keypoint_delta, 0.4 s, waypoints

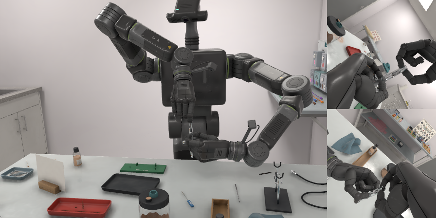R 72 280 929, 2 100 -3, -6 -3 -100, 1, tips 17 35 106, 19 56 108, 7 45 63, -10 43 55, -22 42 51. L 69 326 938, -70 -21 68, 70 -2 72, 0, tips 18 -36 106, 19 -55 108, 7 -45 62, -11 -43 55, -23 -42 51. Base. Camera 502, -1 24 97, 100 4 0

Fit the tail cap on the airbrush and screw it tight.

R505499502499500495487501507t501508496i501492495m500500500r500499500l501499501 L502499501t502481489i505521482m500500499r500500500l501500499 B500500500
